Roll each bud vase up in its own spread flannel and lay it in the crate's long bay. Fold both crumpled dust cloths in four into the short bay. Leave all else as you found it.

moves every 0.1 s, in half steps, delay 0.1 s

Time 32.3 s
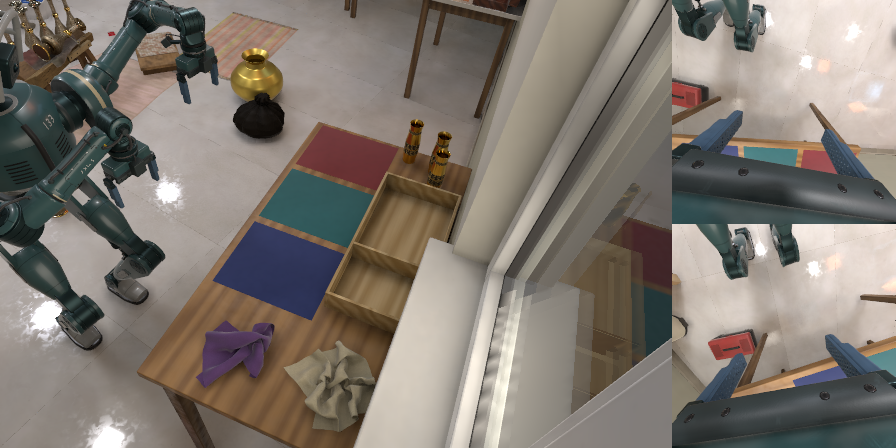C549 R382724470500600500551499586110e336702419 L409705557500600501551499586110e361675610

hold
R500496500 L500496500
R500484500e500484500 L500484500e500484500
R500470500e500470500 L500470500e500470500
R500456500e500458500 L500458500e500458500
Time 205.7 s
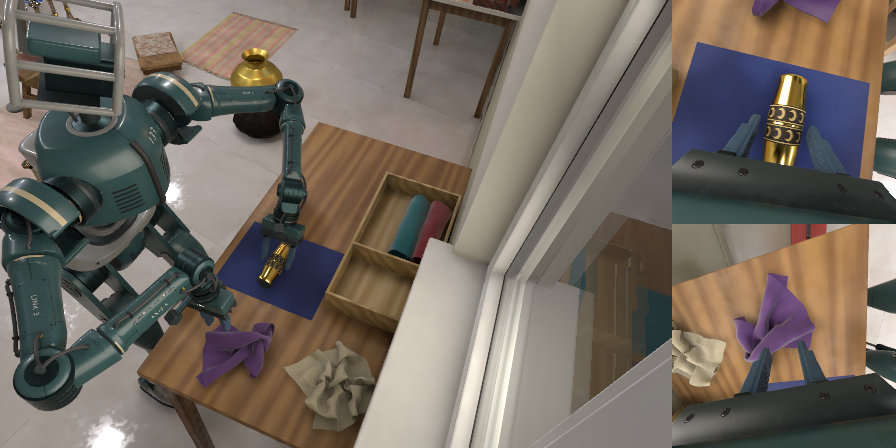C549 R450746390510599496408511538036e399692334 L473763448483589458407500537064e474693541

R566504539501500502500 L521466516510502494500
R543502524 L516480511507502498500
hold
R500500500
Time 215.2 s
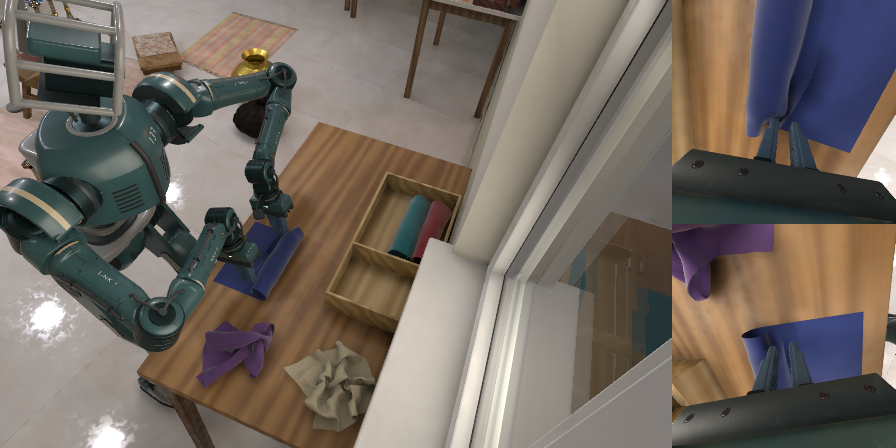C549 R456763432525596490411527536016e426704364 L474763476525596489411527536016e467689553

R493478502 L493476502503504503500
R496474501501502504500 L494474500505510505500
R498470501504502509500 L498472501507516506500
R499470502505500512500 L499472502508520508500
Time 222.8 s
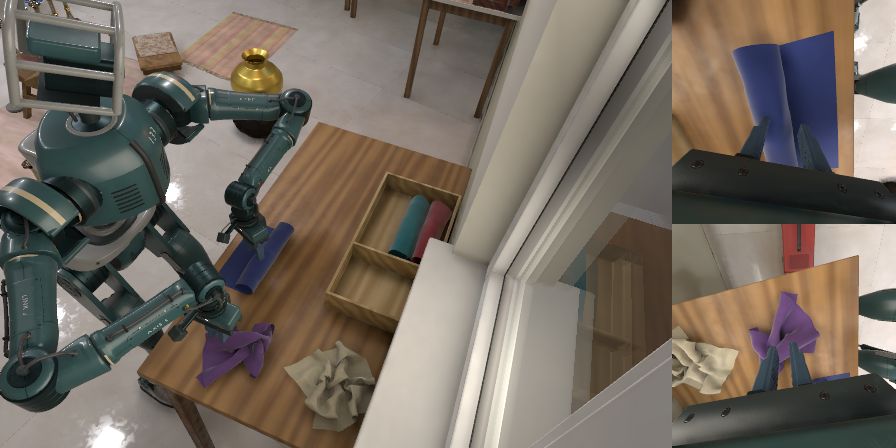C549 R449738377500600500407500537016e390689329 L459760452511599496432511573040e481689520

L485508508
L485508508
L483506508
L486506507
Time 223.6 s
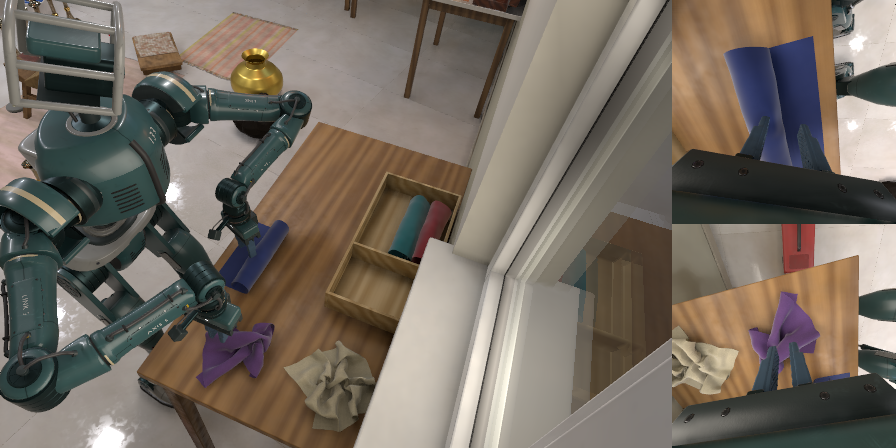C549 R449738377500600501407500537016e390689329 L453761454511599496432510573040e481691520

L488504505
L486506507
L488506505499500502500
L495504503
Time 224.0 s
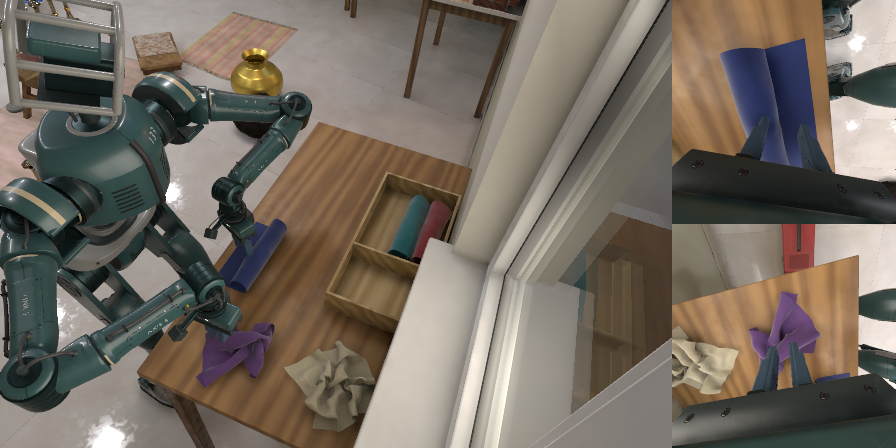C549 R449738377500600500407500537016e390689329 L450761455511599496432510573040e481692520

hold
hold
L502492499
L505484497
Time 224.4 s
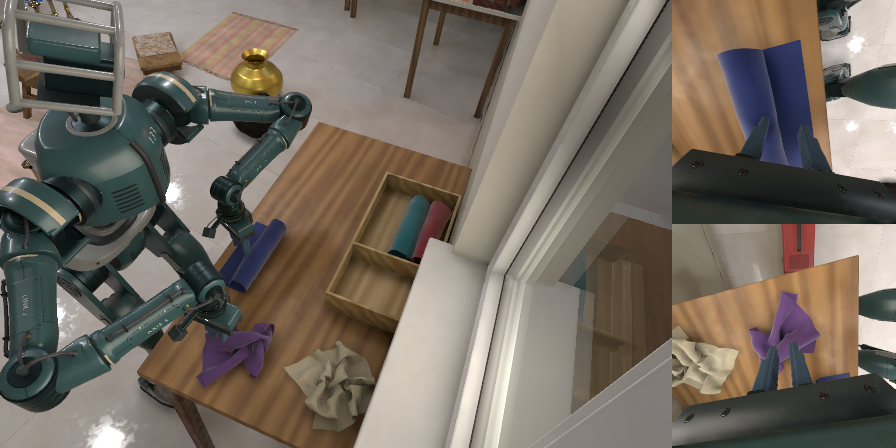C549 R449738377500600500407500537016e390689329 L449761456510599496432510573040e481692520

L514476495
L523474492502500501500
L537478485
L547488480
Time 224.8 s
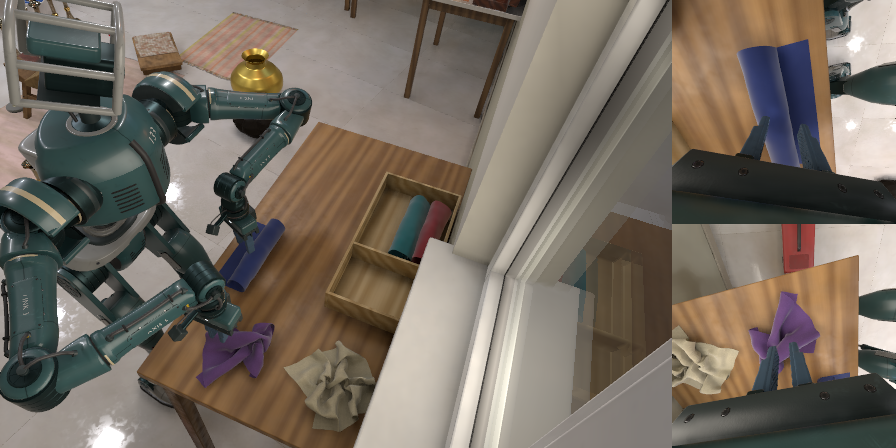C549 R449738377500600500407500537016e390689329 L454756454510599497432509573040e481688521

L549498480
L546506482
L533514486
L521518491
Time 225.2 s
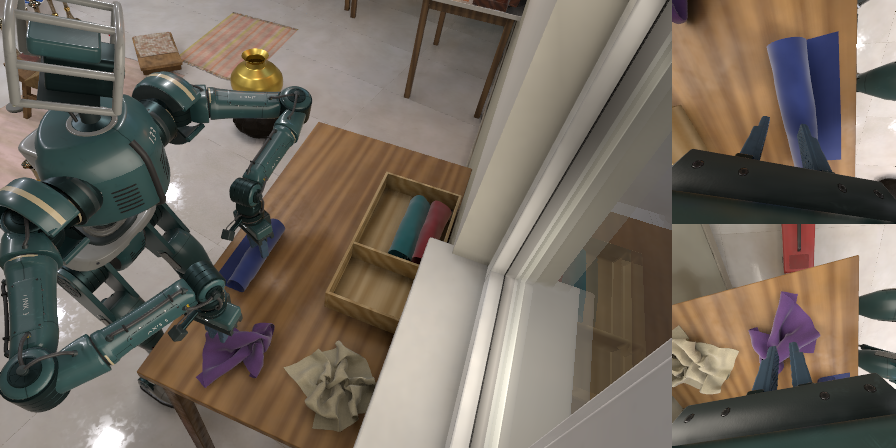C549 R449738377500600500407500537016e390689329 L464757450510599497432509573040e481688521

L511516497e501502498
L507510498500500500500e501496496
hold
hold
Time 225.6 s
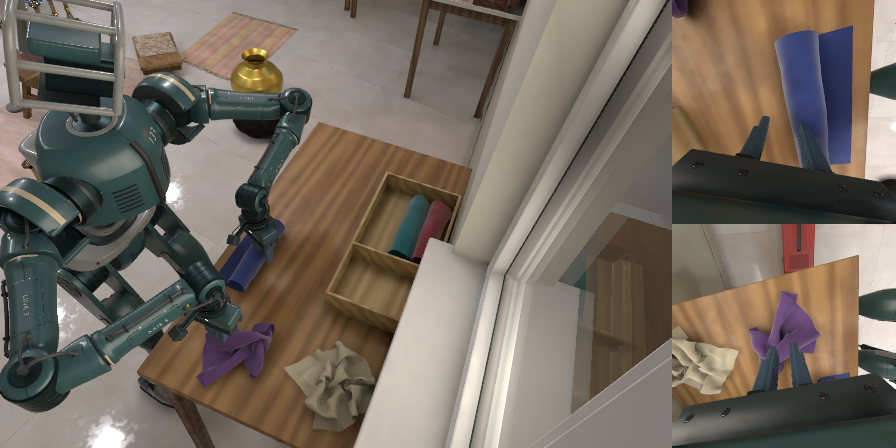C549 R449738377500600500407500537016e390689329 L465759449510599497432509573040e481688520

hold
L500502500
L500506500
L500508500
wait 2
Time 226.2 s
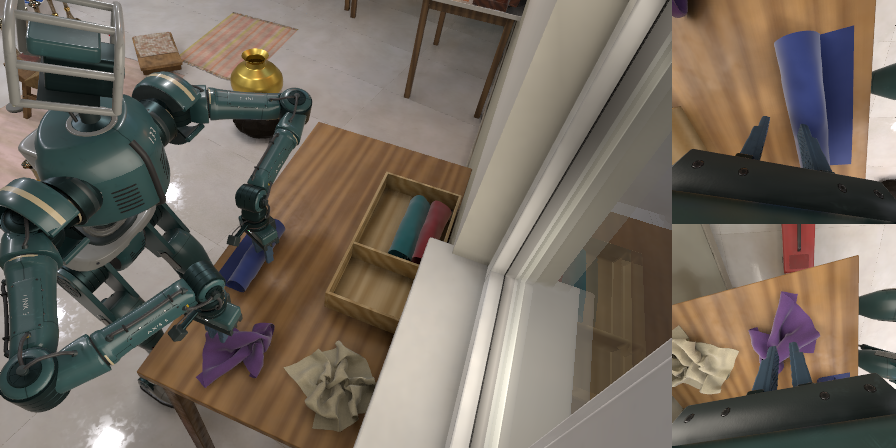C549 R449738377500600500407500537016e390689329 L466759449510599497432509573040e481688520

L499504502
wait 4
L496504501
L491504504
L488506505
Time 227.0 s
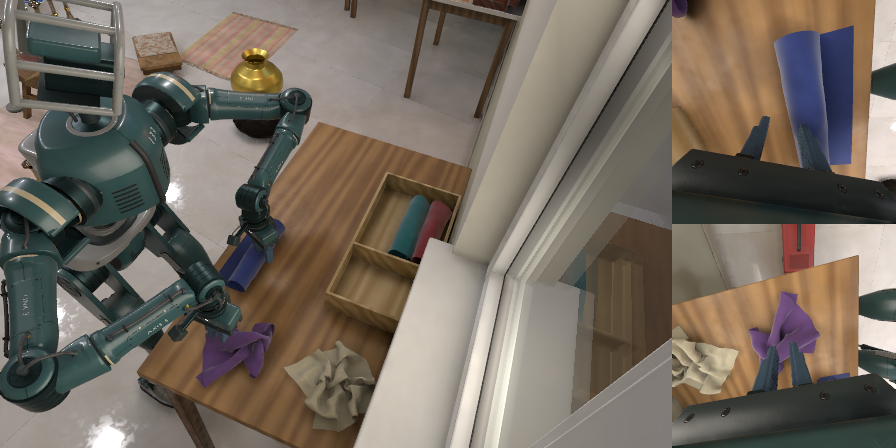C549 R449738377500600500407500537016e390689329 L465759449510599497432509573040e481688520

L486506507
L485506508
L485508508
L486508507
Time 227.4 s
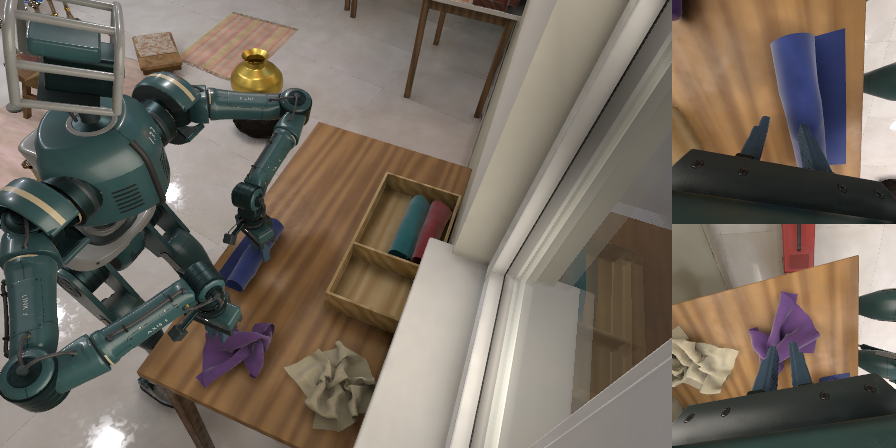C549 R449738377500600501407500537016e390689329 L462759450510599497432509573040e481689520

L486506507
L486506507
L486506507
L486506507
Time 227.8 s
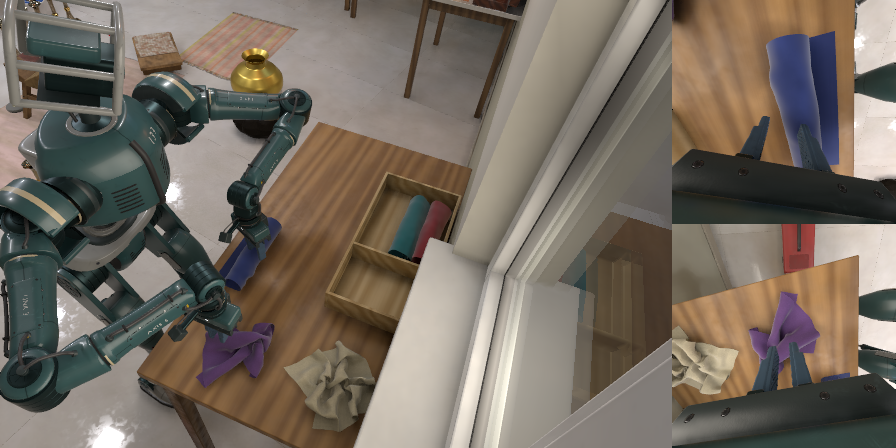C549 R449738377500600501407500537016e390689329 L459759451509599497432509573040e481689520

L488504507
L486506507
L486506507
L486508507
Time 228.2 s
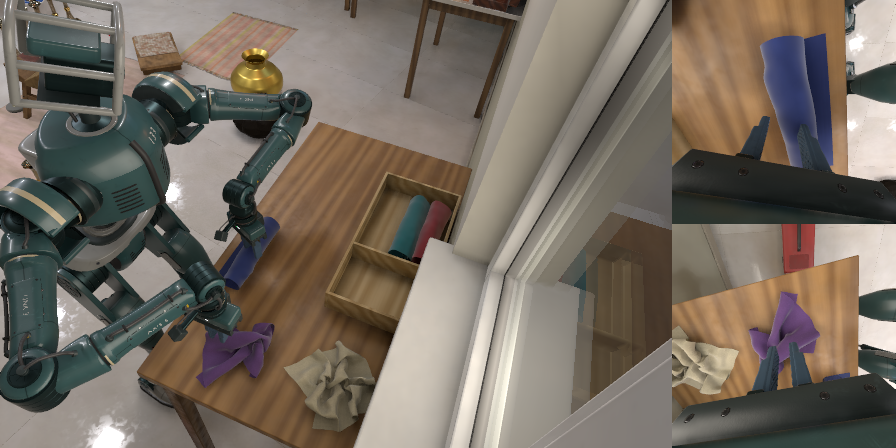C549 R449738377500600501407500537016e390689329 L457759452510599497432509573040e481690521

L486508507
L486508507
L486508507
L488508507
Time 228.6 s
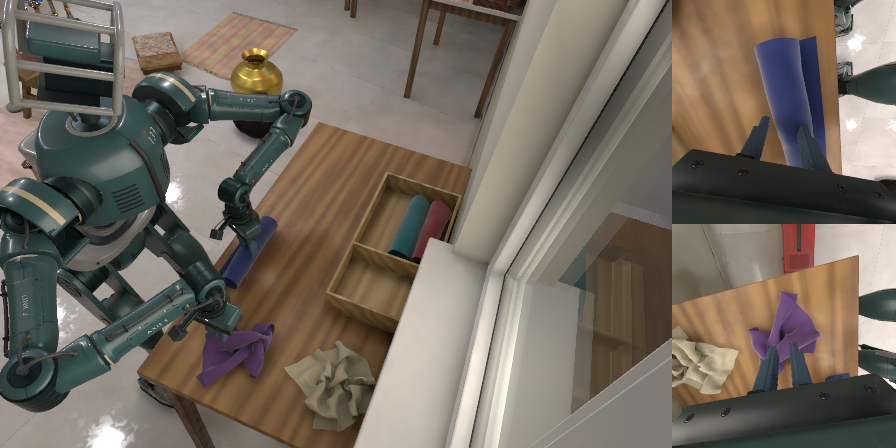C549 R449738377500600500407500537016e390689329 L454759454510599497432509573040e481690520

L488506507
L488504507
L486502505
L486502505
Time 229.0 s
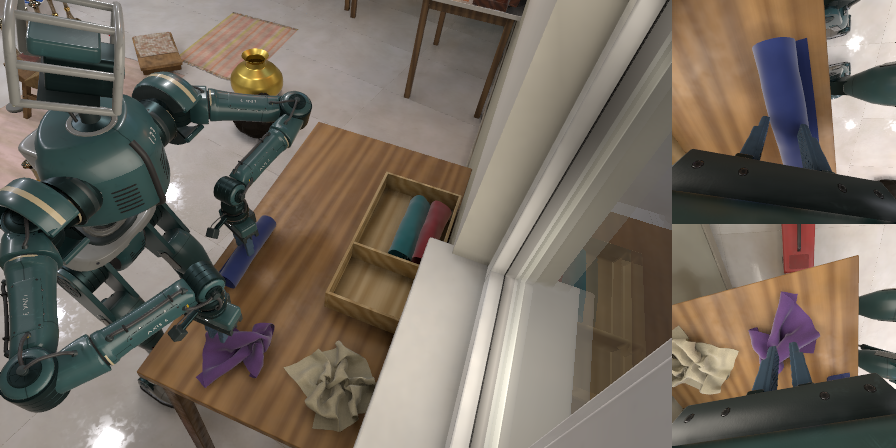C549 R449738377500600501407500537016e390689329 L451760455510599497432509573040e481691520

L486502505
L488502507
L488502507
L488502505
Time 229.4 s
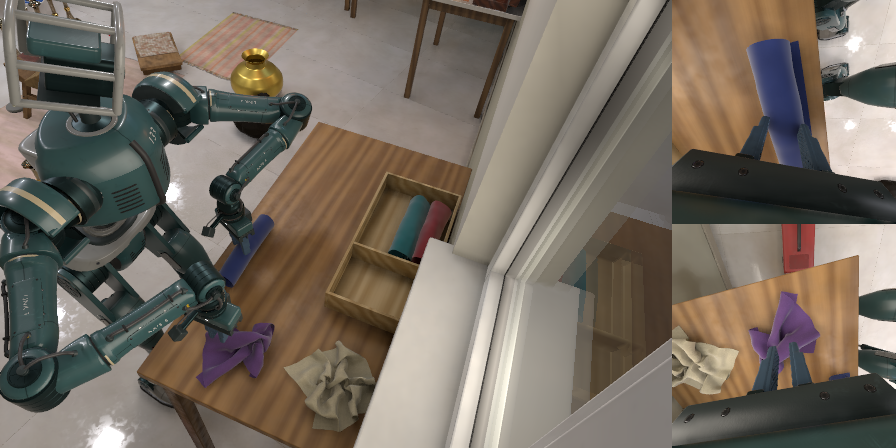C549 R449738377500600501407500537016e390689329 L449760456510599497432509573040e481692520

L486504505
L486504505
L486504505
L486506507
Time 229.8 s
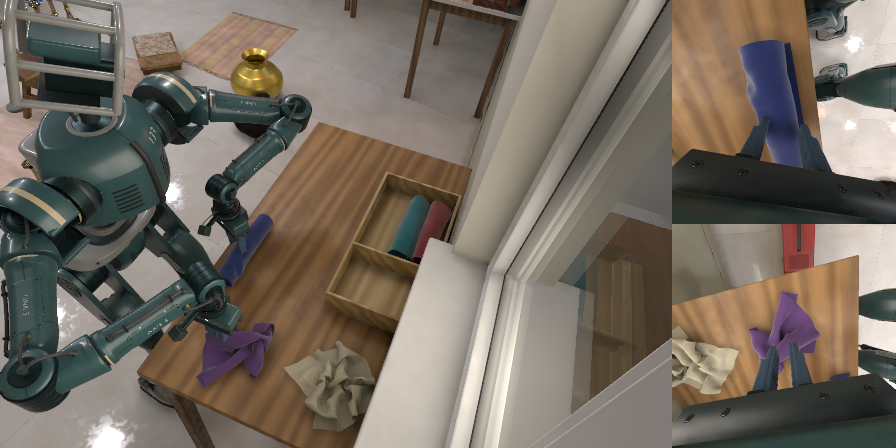C549 R449738377500600500407500537016e390689329 L446761457510599497432509573040e481693520

L486506507
L486504507
L486506507
L488506505
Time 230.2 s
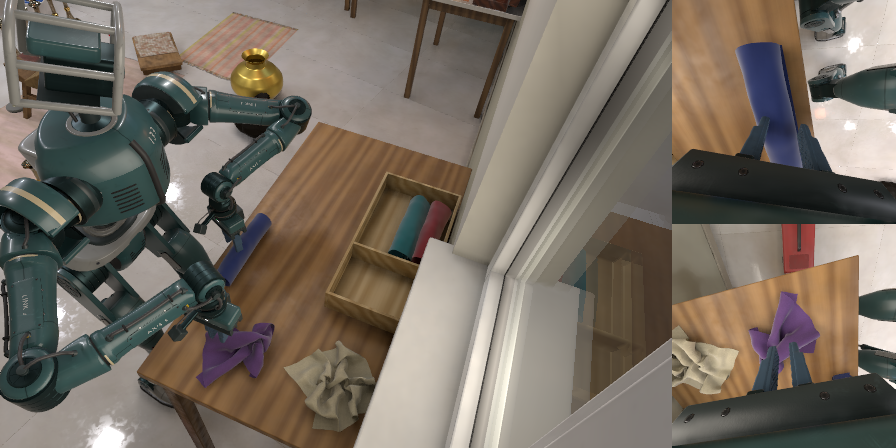C549 R449738377500600500407500537016e390689329 L443761458510599496432510573040e481694519

L493506502501500502500
L498506501
hold
hold
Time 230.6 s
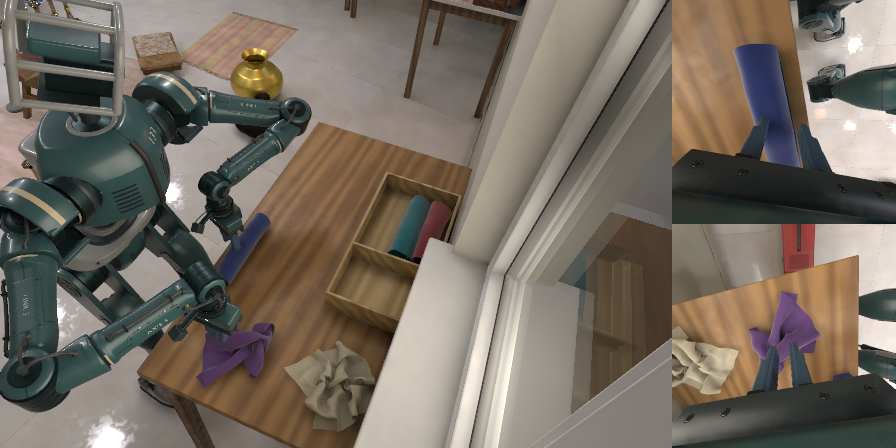C549 R449738377500600501407500537016e390689329 L442761458510599496432510573040e480695519

Le496518507
L500498500500500500500e499504502
L502496501501500502500e499498502
L502490499e501496504
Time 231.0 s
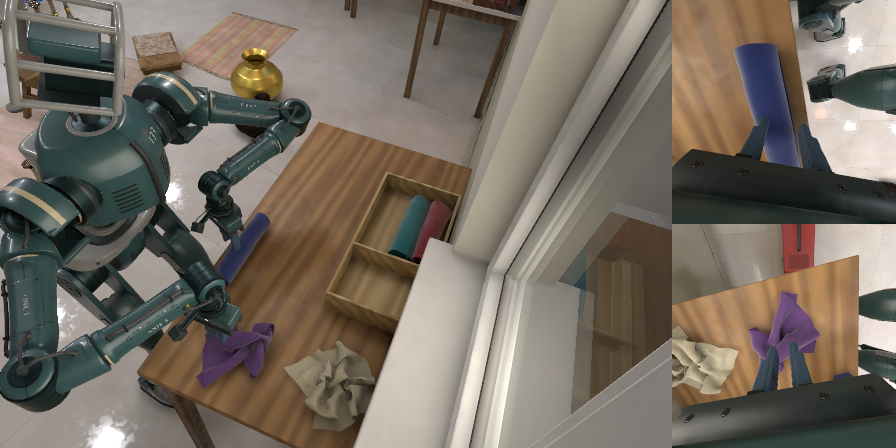C549 R449738377500600501407500537016e390689329 L442760458510599496432510573040e480696520

L506480500503496505500
L506478500
L504488499501498502500
hold
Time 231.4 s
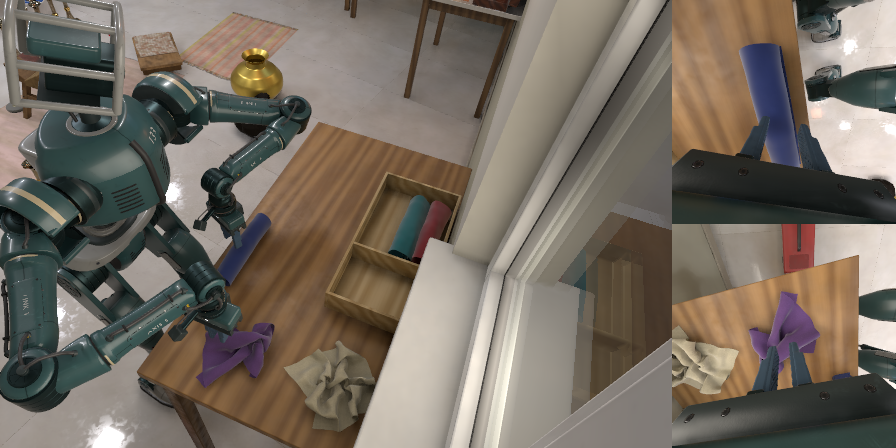C549 R449738377500600500407500537016e390689329 L443757458508600498431507572040e480694520

hold
hold
hold
L506498502504492507534
L510496501507482514500
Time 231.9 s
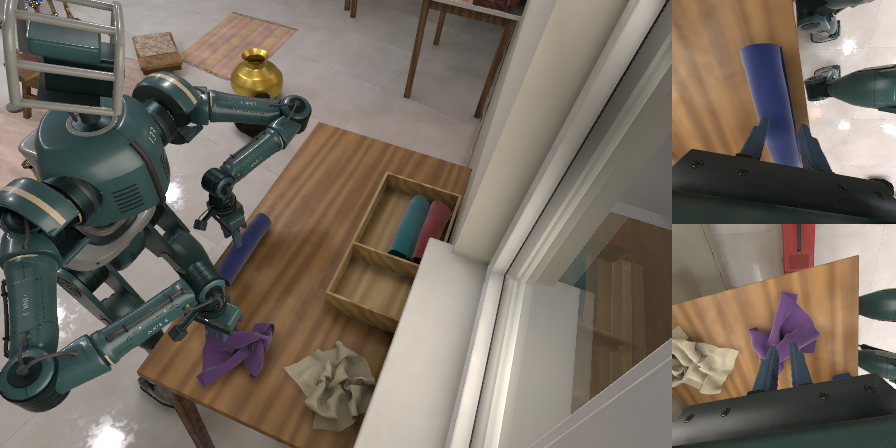C549 R449738377500600500407500537016e390689329 L443757458506600499429504570041e480694521

L512498501510478517500
L514500502511478520500
L514500502511476522500
L514502502511474520500
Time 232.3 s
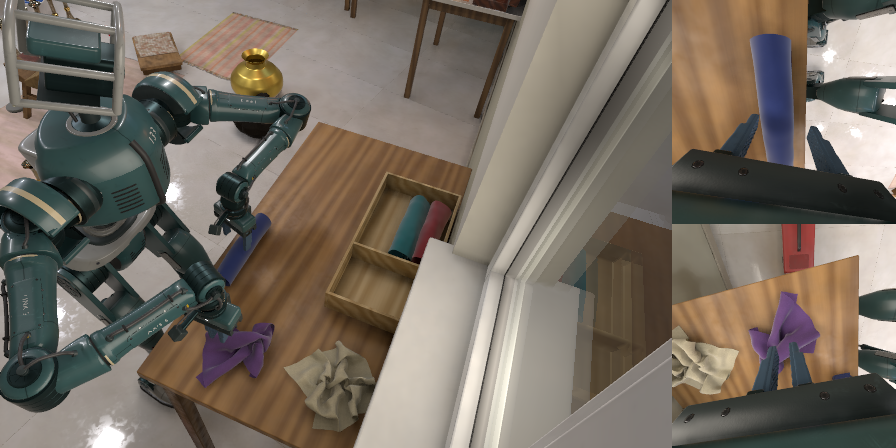C549 R449738377500600501407500537016e390689329 L446756459491599506418489557074e480694523

L514502502511476520500
L514502502511478520500
L513506499510480517500
L511512499508484515500
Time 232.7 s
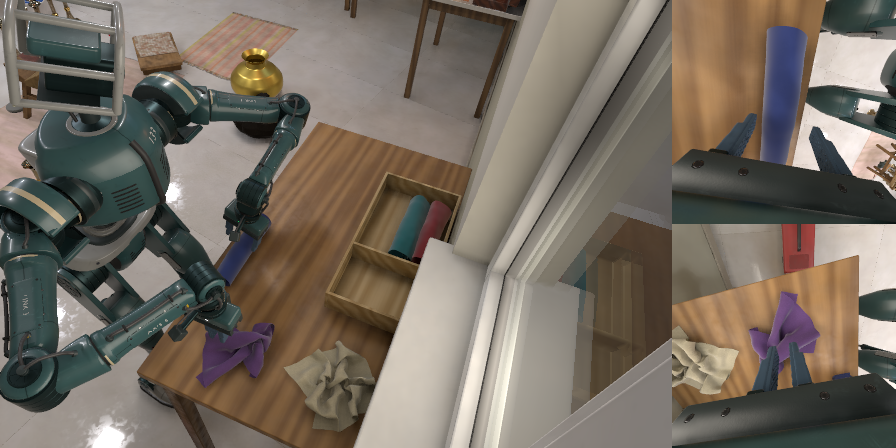C549 R449738377500600500407500537016e390689329 L449757459475596511413473541074e479696524

L506510500504490507500
L502504501501496502500
hold
hold
L500504500
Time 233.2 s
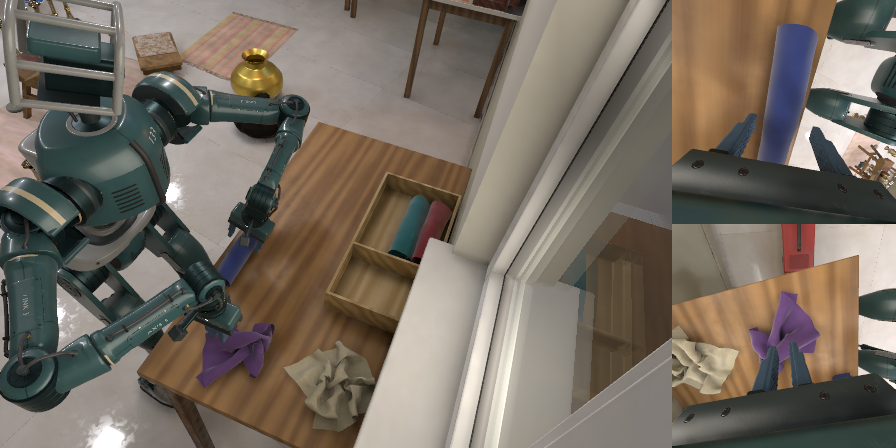C549 R449738377500600500407500537016e390689329 L450758459471595512412469536074e479697525

L498508499
L498514501
L495520503
L495524503
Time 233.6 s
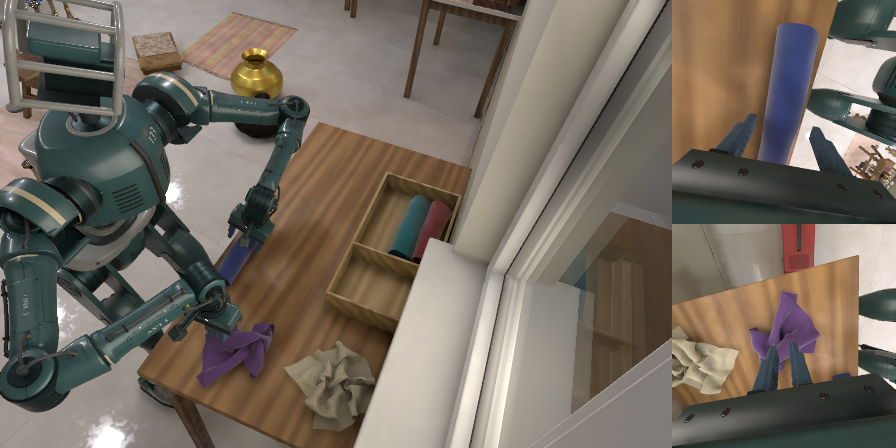C549 R449738377500600501407500537016e390689329 L450760459471595512412469536074e479698525

L496524501
L496522501
L496522501498498499500
L498518501
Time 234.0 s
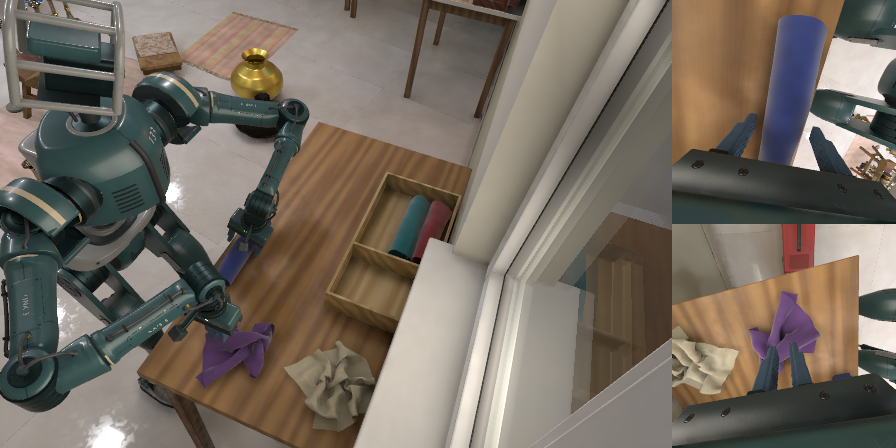C549 R449738377500600501407500537016e390689329 L449765459471595512412469536074e478701525

L498512501e501498498
hold
hold
hold
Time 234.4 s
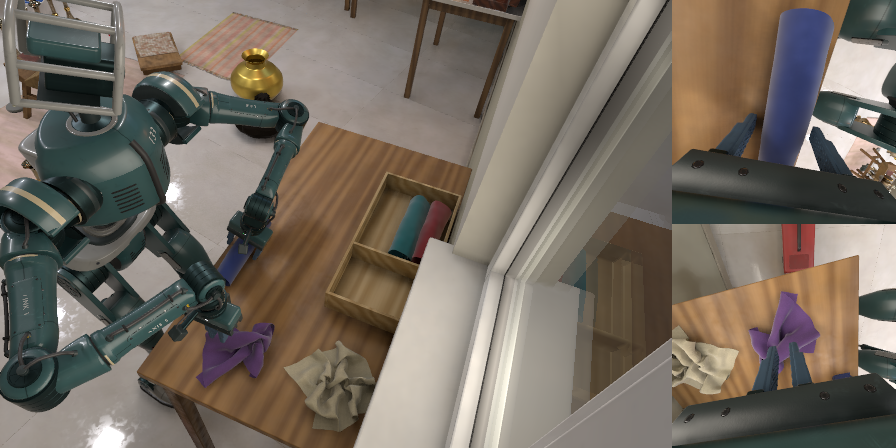C549 R449738377500600501407500537016e390689329 L448767459471595511412469536074e478700525

L500500500500500500494
hold
L500500500500500500494
hold
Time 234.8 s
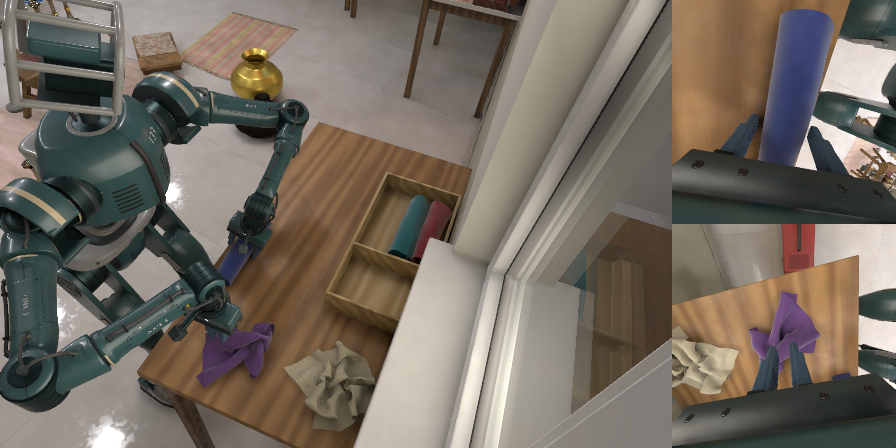C549 R449738377500600501407500537016e390689329 L448767459471595511412469536064e478700525

L500500500500500500494
hold
L500500500500500500494
hold
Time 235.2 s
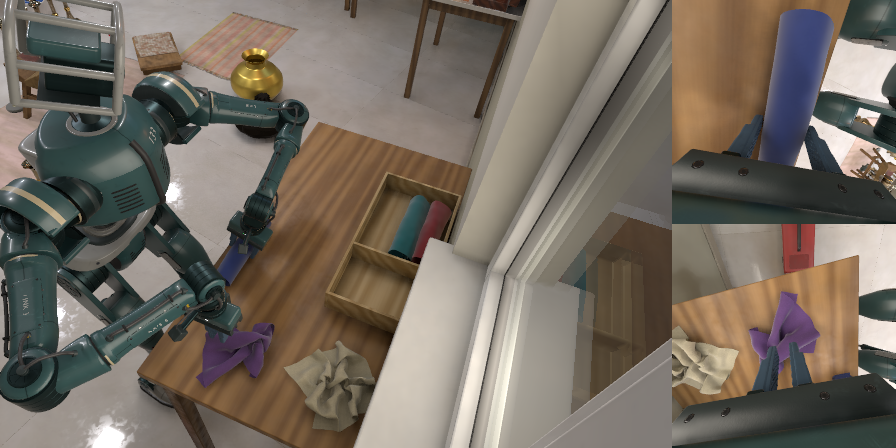C549 R449738377500600500407500537016e390689329 L448767459471595511412469536053e478700525

L502500501501500498494
hold
L500500500500500500494
hold
hold
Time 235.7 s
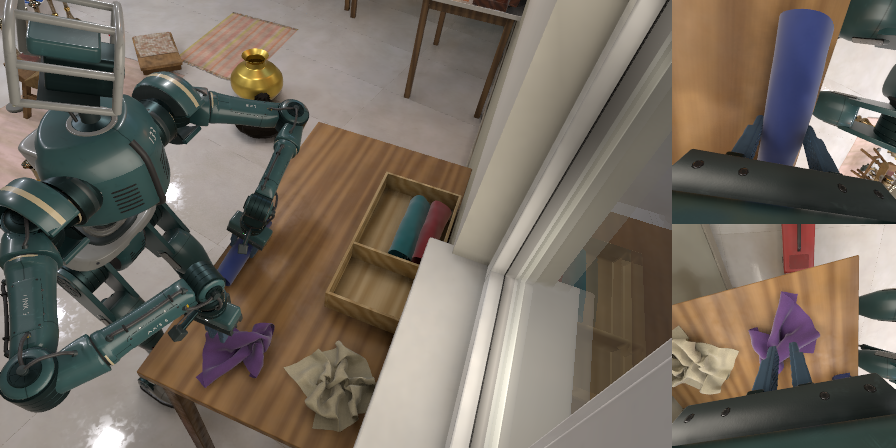C549 R449738377500600500407500537016e390689329 L448767460472595511412469536052e478700524

L502496499499500498500
L508492500498500493500
L518482501497500489500
L528472503495500486500
L543462510494500484500
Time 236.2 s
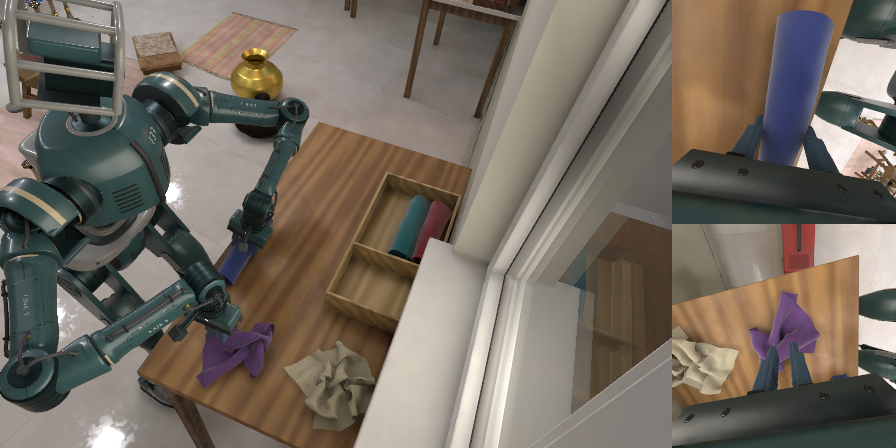C549 R449738377500600501407500537016e390689329 L451765460477597510410475536052e478698526

L556454515492500483500
L565452520494500484500
L568452525494500484500
L571456528495500486500
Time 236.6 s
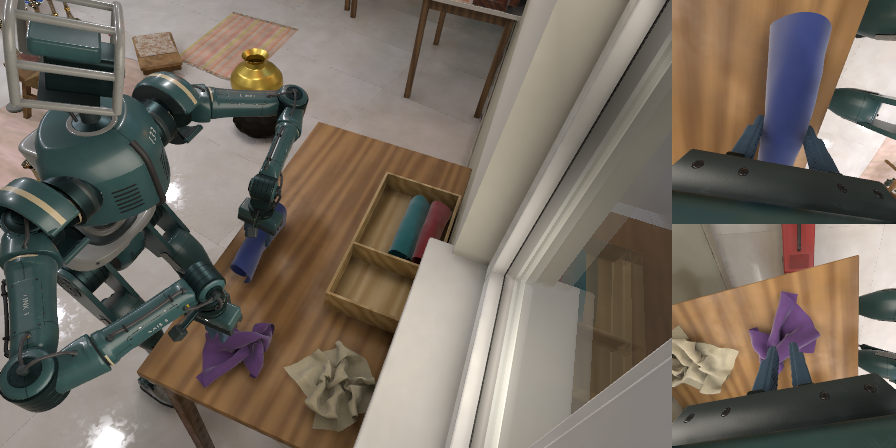C549 R449738377500600501407500537016e390689329 L463755463489599505408488537052e477691535

L572460532495500488500
L573466536497500489500
L570476540498500491500
L573480543498500493500
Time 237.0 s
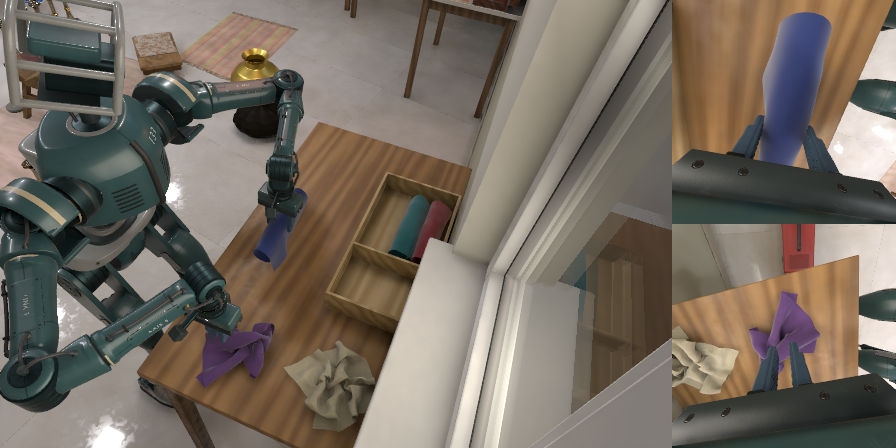C549 R449738377500600501407500537016e390689329 L478748471498600501407498538052e473687545

L573482545498500493500
L572482547498500493500e481484530
L571484544498500493500
L571484544498500493500
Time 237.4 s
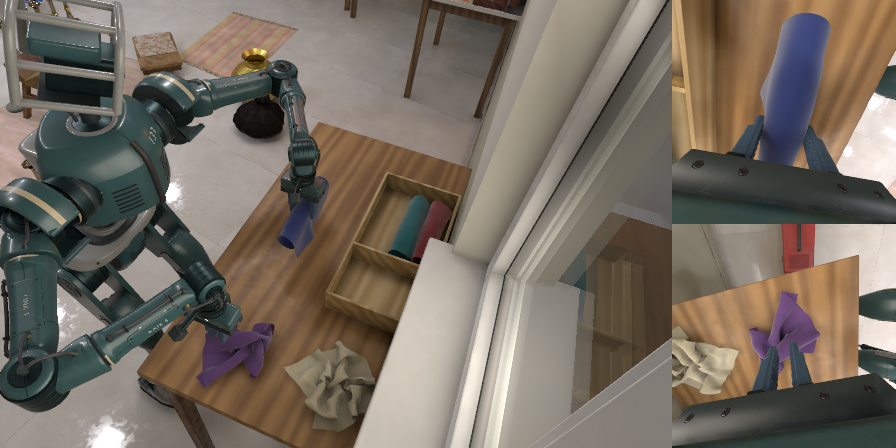C549 R449738377500600501407500537016e390689329 L493744480502600499407502538052e469684552

L574482547498498493500
L574482547498498493500
L570484546498500493500
L569484544500500494500
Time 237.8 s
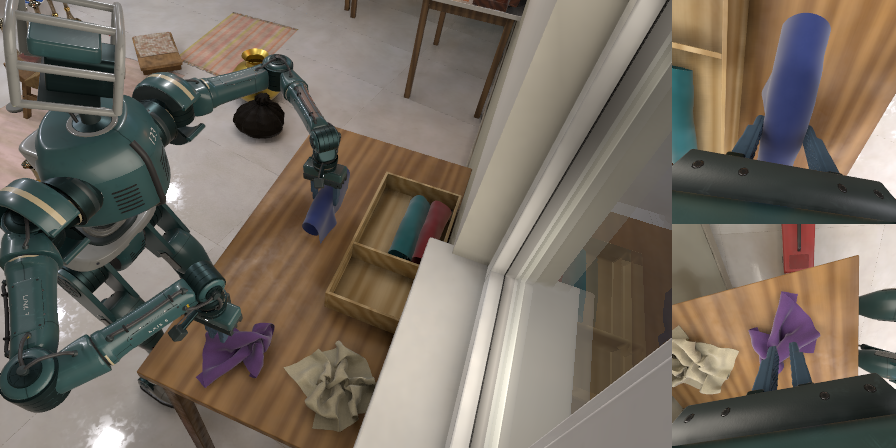C549 R449738377500600500407500537016e390689329 L509741490507600497407507537052e466683555

L571486542500500494500
L568492533499500496500
L562500525499500496500
L556510513e516496479
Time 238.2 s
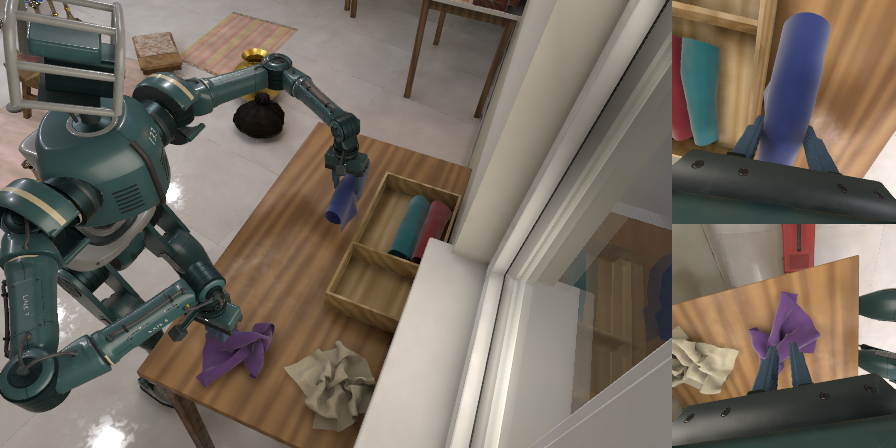C549 R449738377500600500407500537016e390689329 L524739498510599496408511537052e467684554

L553516504
L551518497
L550520493
L551518487
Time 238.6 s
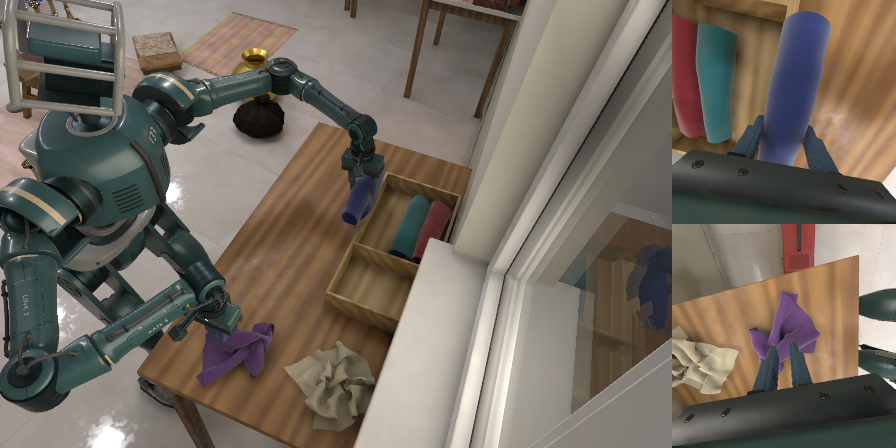C549 R449738377500600500407500537016e390689329 L535743499511599496408512537052e472684547

L550514483
L548512482
L546512482
L542516482
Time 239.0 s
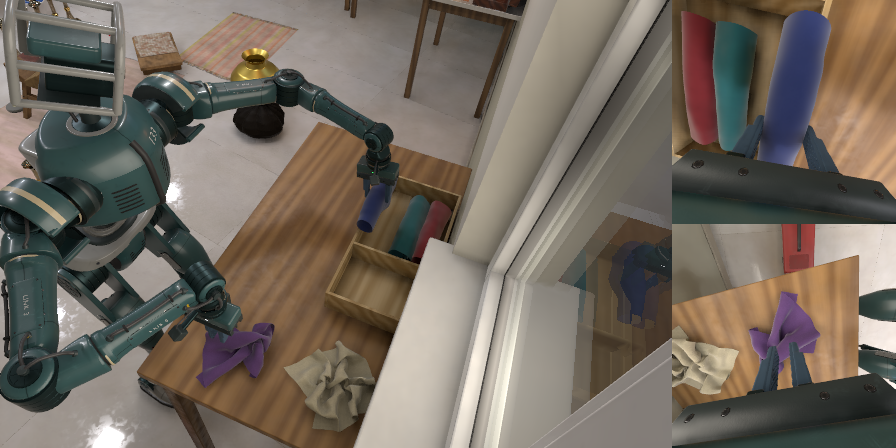C549 R449738377500600500407500537016e390689329 L546746496511599496408512537052e477687535

L538520483
L526524488
L514526493
L507522498
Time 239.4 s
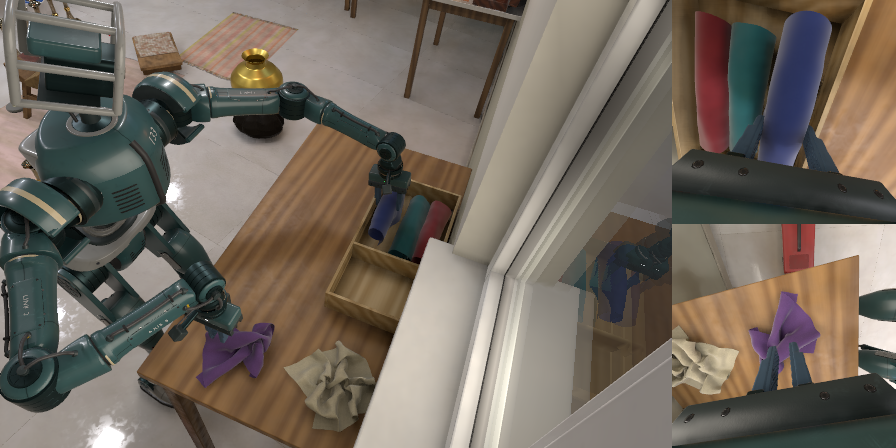C549 R449738377500600500407500537016e390689329 L553750493511599496408512537052e480689527

L502514499
hold
L500500500
hold
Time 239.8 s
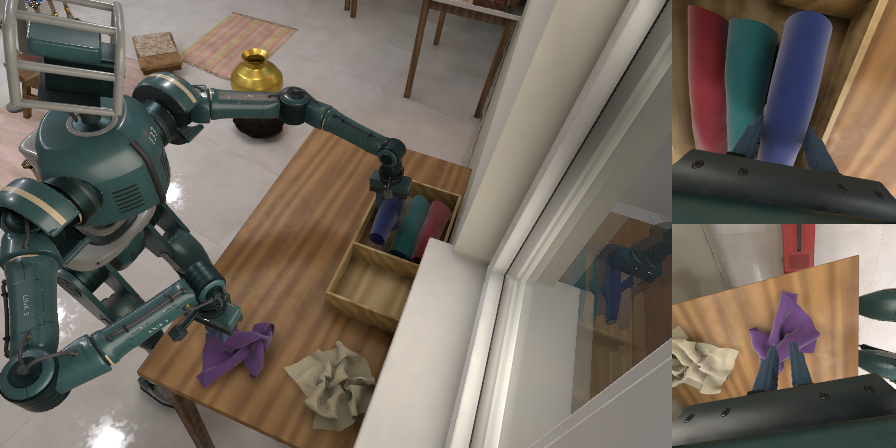C549 R449738377500600500407500537016e390689329 L554754493512599496408512537052e480691526

hold
hold
hold
L498500499
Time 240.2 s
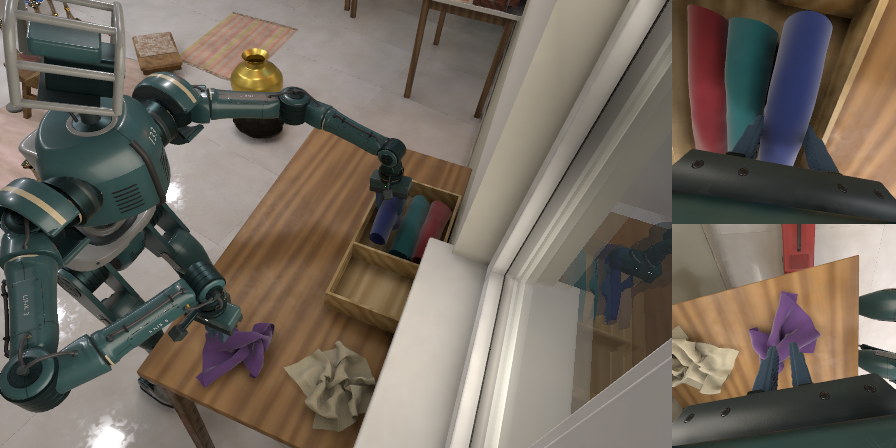C549 R449738377500600500407500537016e390689329 L554754493512599496408512537052e480691526

L498502499
L498506501
L498508501
L496510501
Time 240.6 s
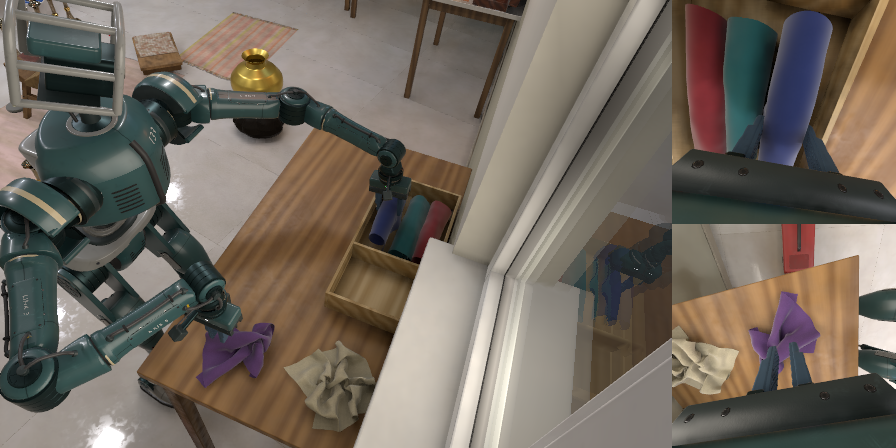C549 R449738377500600500407500537016e390689329 L553755493511599496408512537052e480691526

L496510501
L496510501
L498508501498500501500
L498508501
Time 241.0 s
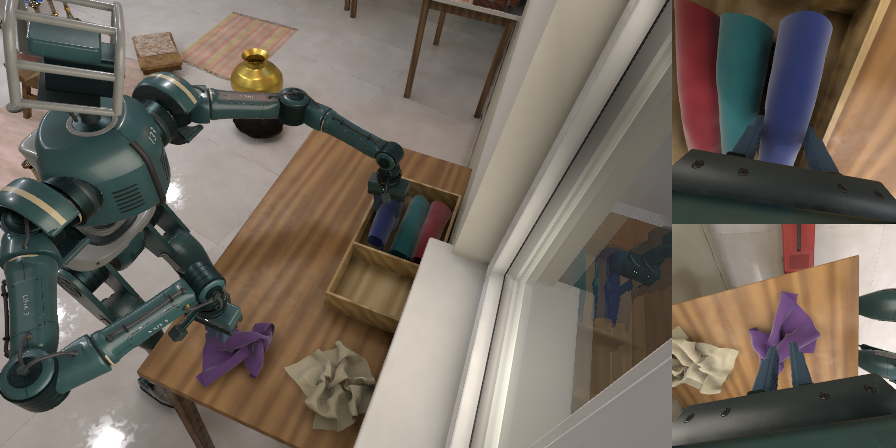C549 R449738377500600500407500537016e390689329 L553757493512599496408512537052e479692527

L498508501
L498510499
L502510499
L503510497
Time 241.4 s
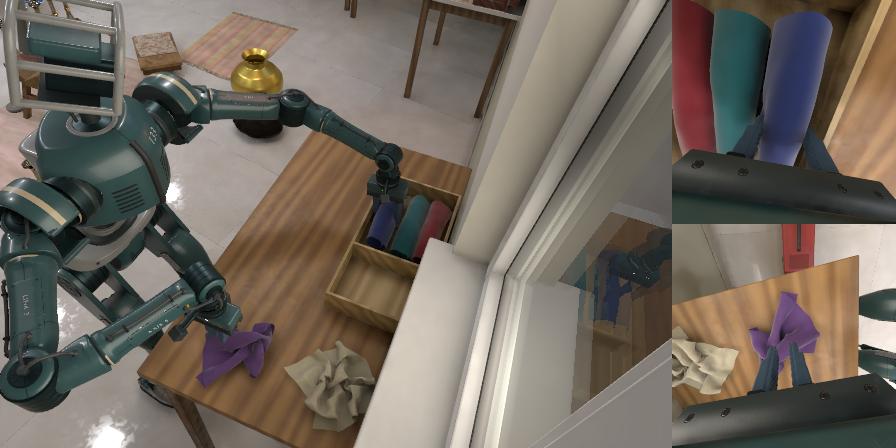C549 R449738377500600500407500537016e390689329 L552760493511599495408512537052e479694526

L503508497
L505508497
L507508498
L504506499
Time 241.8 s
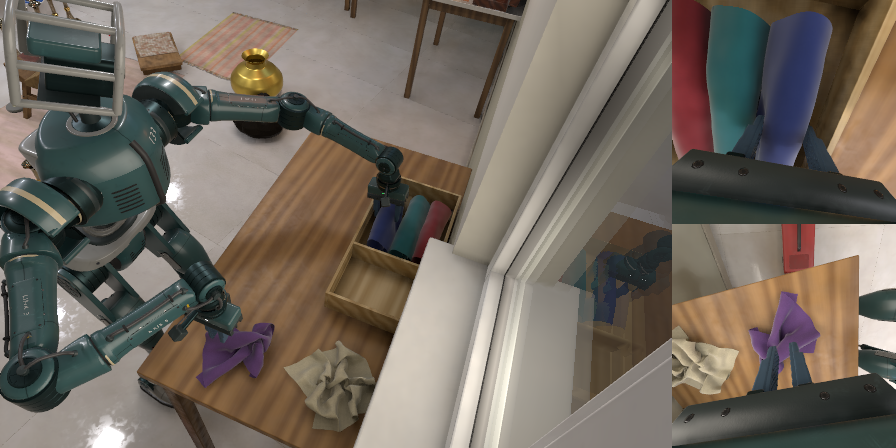C549 R449738377500600500407500537016e390689329 L553762493511599495408512537052e480695524

L502502499
hold
hold
hold
